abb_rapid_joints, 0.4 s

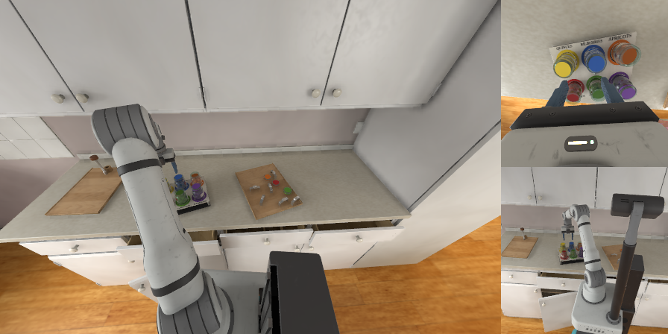R joints 59 37 85 0 58 12, 367 -519 183, -1 0 -100, -95 -32 1, 63. Torso joints 587. Base. Head -87 41. Camera -72 66 742, 4 -75 -65, -100 -5 0
MoveAbsJ [59.3,36.8,85.1,-0.3,58.4,12.3], vmax, fine, tool0;
g_MoveTo 63.4;
Set_torso [587.3];
Set_base [0.0,0.0,0.0];
Set_head [-86.9,40.9];

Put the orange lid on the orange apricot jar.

MoveAbsJ [67.7,33.3,92.4,-0.1,54.5,21.7], vmax, fine, tool0;
